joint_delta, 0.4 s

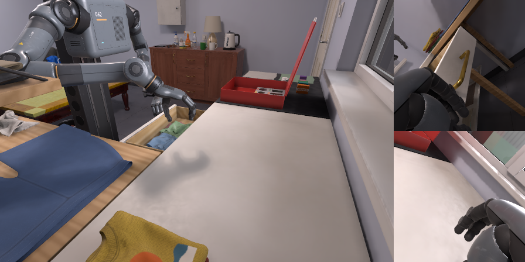R joints 13 60 -31 116 42 -44 21, 574 -225 878, 15 8 -99, 88 44 17, 61, tips 16 8 123, 27 85 124, 6 86 124, -16 86 121. L joints -27 52 -47 121 40 -8 -45, 269 108 678, 32 -21 -92, -34 89 -32, 10, tips 16 -33 124, 25 -60 125, 6 -61 125, -14 -60 121. Torso joints 663. Base. Camera 900 -874 1199, -33 82 -47, 93 37 0

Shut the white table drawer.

R503498498497501499499501t500500500i500500500m500500500r500500500 L525491500481512513507501t500500500i500500500m500501499r500499500 B500500500
